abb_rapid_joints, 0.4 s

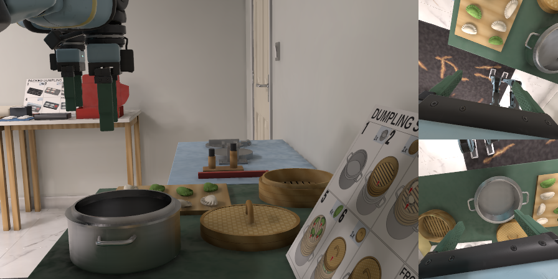R joints 140 12 -90 81 -71 97 -111, 515 -22 251, 0 0 -100, 0 100 0, 110. L joints 4 129 41 117 125 -82 47, 417 288 257, 0 0 -100, 0 -100 0, 110. Torso joints 365. Base. Camera 572 -817 335, 14 98 -15, 99 -14 -2
T_ROB_R: MoveAbsJ [140.2,12.5,-90.1,80.7,-71.1,97.2,-110.5], vmax, fine, tool0;
T_ROB_R: g_MoveTo 110.0;
T_ROB_L: MoveAbsJ [4.2,129.3,41.4,116.9,125.0,-82.0,47.0], vmax, fine, tool0;
T_ROB_L: g_MoveTo 110.0;
Set_torso [365.3];
Set_base [0.0,0.0,0.0];

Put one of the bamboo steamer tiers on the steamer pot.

T_ROB_R: MoveAbsJ [140.2,12.3,-90.1,80.5,-71.2,97.2,-110.6], vmax, fine, tool0;
T_ROB_L: MoveAbsJ [4.1,129.3,41.4,116.8,125.0,-82.0,46.9], vmax, fine, tool0;
Set_base [17.2,38.1,-4.3];
